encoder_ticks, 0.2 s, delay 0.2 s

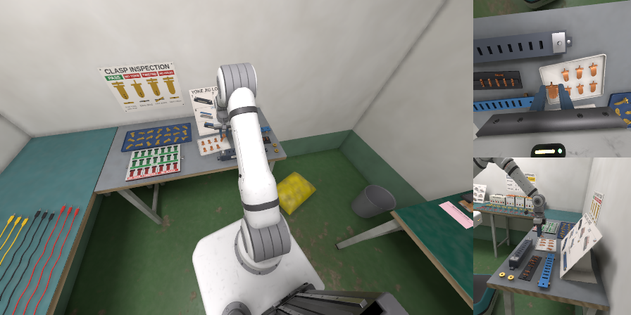R joints 12 45 88 1 42 1, 666 -127 115, 7 -1 -100, 23 97 1, 24. Torso joints 540. Camera -8 117 766, 57 -28 -77, -44 -90 0
2185,2562,3054,2056,2531,2059,24,540

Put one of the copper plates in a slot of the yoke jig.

2226,2627,2929,2163,2807,2343,22,540
